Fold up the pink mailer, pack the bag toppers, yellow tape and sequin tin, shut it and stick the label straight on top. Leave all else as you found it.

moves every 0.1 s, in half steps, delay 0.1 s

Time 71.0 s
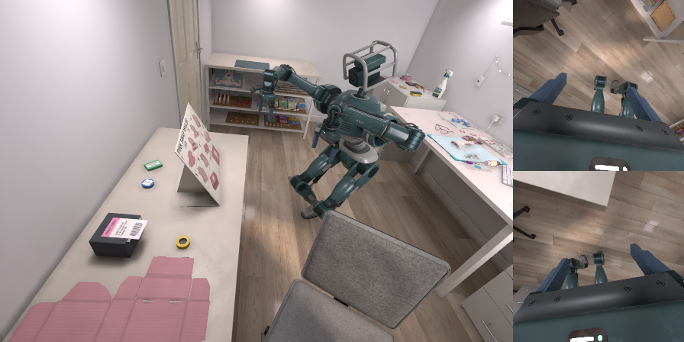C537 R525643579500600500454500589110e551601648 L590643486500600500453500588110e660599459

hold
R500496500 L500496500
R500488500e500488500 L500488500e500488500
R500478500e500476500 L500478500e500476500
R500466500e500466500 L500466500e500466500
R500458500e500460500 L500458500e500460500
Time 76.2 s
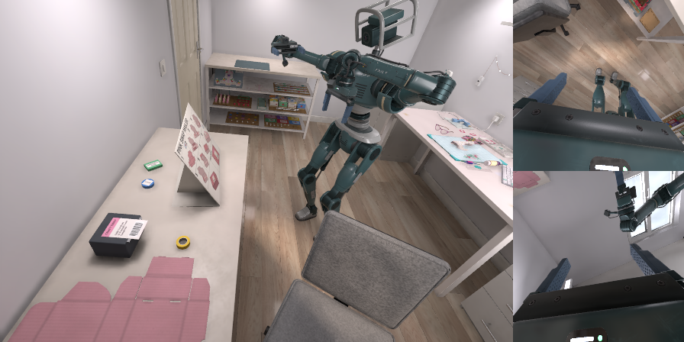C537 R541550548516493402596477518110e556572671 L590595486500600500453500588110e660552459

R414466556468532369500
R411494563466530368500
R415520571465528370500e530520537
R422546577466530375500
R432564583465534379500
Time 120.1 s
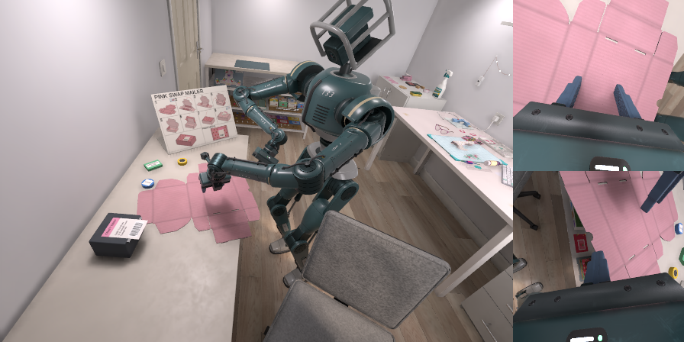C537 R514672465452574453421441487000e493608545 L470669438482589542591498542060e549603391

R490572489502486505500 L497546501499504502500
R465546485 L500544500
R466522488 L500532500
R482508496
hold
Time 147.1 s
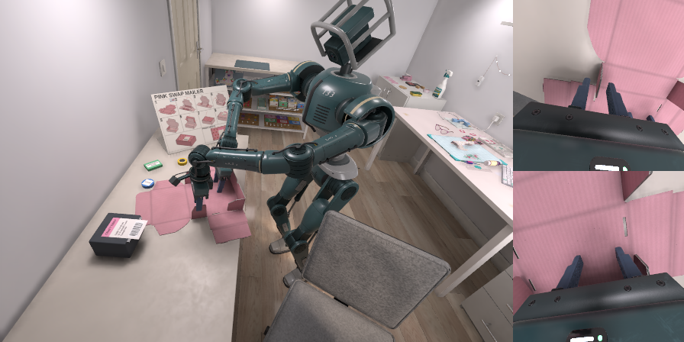C537 R474679455480598493463500593060e492593526 L464662408494600498464500593032e542596397

L497536496
hold
L495504497499500502500
hold
hold
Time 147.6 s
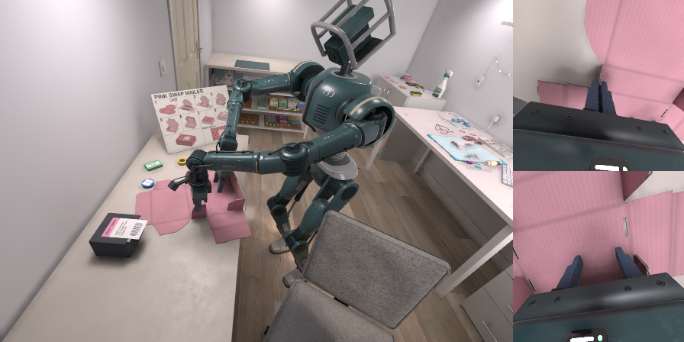C537 R474679455480598493463500593060e492593526 L464667408495600498464500593003e540598402

hold
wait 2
L503498499499502502506
L510494503498502504500
L518492504497502505500
L524490509497502505500
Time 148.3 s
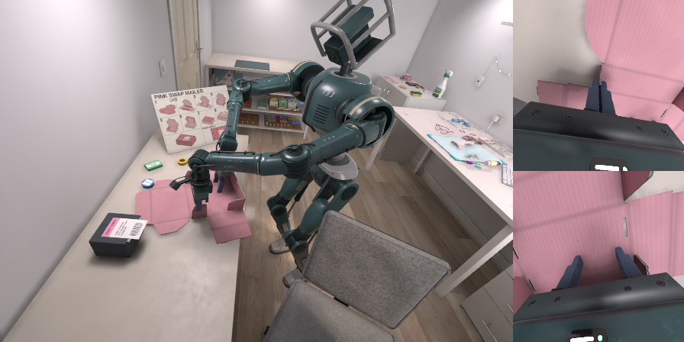C537 R474679455480598493463499593060e492593526 L465667408492600497463500593002e542598399

L532492513497502505500
L534496516499502506500
L535502519499502506500e528492465
L538508523497504505500
L539516521497504505500
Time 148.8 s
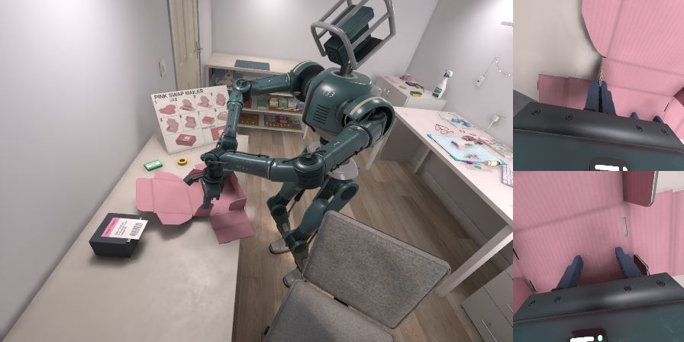C537 R475679454481598492461500592060e492593526 L471665410482598493462500592003e550597388

L539522521500504504506
L537530520498504504500
L533536518497504505500
L530540516499504506500
L526542515500504504500
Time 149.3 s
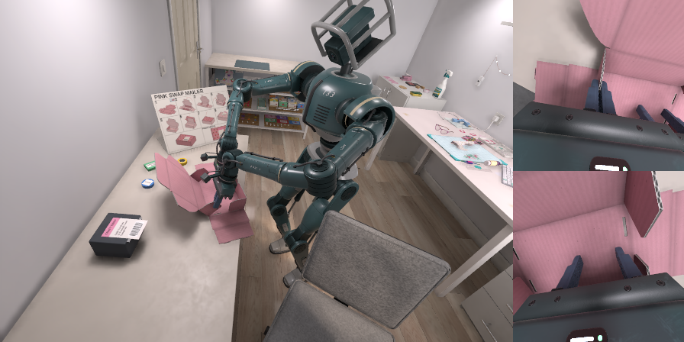C537 R475679454480598492462500592060e492594526 L479667413471595488462500593003e557598381

L520542514499504502500
R496518503 L515540511
R496484500 L511538510
R496442500 L505532507
R493408501e489444519
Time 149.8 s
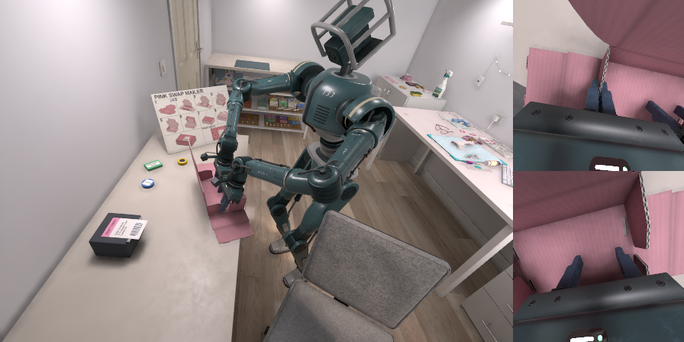C537 R475678455481598493462499592060e492593526 L484674415467594487463500593003e560601380

R492406512500502500496e490438526
R476436551499502502500e487452556 L504514502
R461470592
R452492614498500504500
R450500618
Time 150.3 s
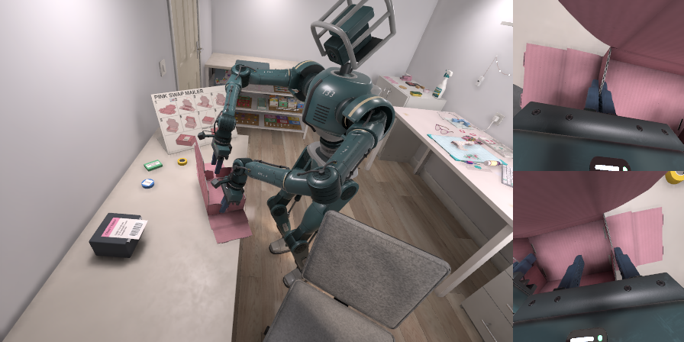C537 R470659465480598492463500593056e489580540 L484675416467594487464500593003e560601380

R452504619498500504500e509490606
R453510617e516490601 L502510501501500498506
R459530605501500503500 L502510501
R463552591
R468572576
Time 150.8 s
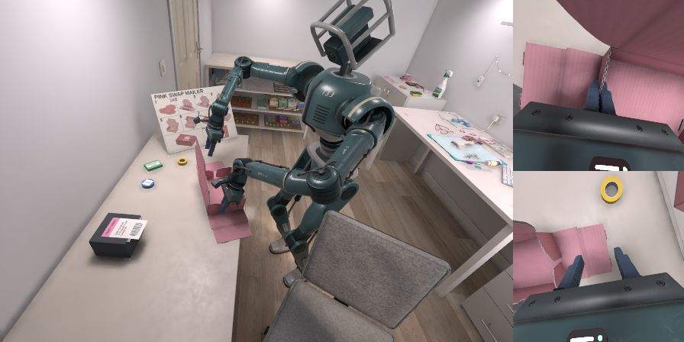C537 R456663499476597491463500593056e492581571 L484675416467594487463500593002e560602380

R476578559500502500500
R485574535
R494560513e498522490
R499534502
hold
